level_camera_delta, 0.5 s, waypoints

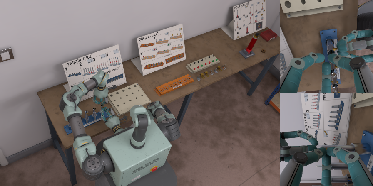R -46 1578 1102, -53 0 85, -43 86 -26, 1, tips 0 -8 147, 8 4 147, -7 4 147. L -76 1540 1135, 0 100 0, 81 0 -59, 10, tips 0 13 146, 11 -6 146, -11 -6 147. Base. Camera 1687, 9 78 62, 99 -11 0

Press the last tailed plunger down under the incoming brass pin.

R499499506499501499499t500515494i483490490m517490490 L500500500500501500501t500501500i500500500m500500500 B500500500
